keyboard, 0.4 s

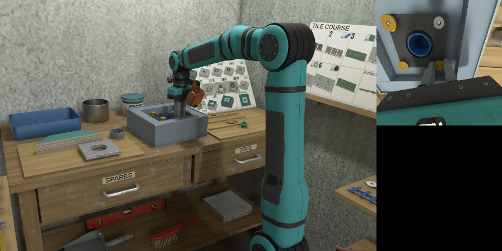R -20 429 1339, 0 100 0, 68 0 74, 22. Camera 517, 1 34 94, 100 -3 0

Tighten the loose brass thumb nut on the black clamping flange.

> r1 z15
